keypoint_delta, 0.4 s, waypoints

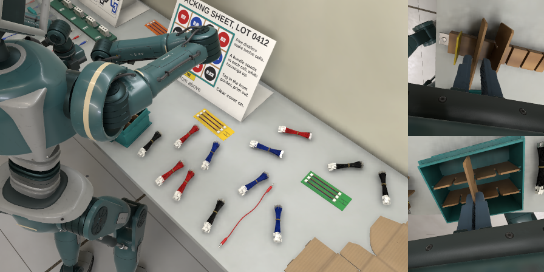R -288 1017 946, 0 100 0, 82 1 -57, 2. L -453 1050 1077, 0 100 -1, 72 0 70, 16. Base. Camera 1132, 0 78 62, 100 0 0

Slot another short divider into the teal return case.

R501538500506500497498500503 L499516500491500489513500511 B500500500
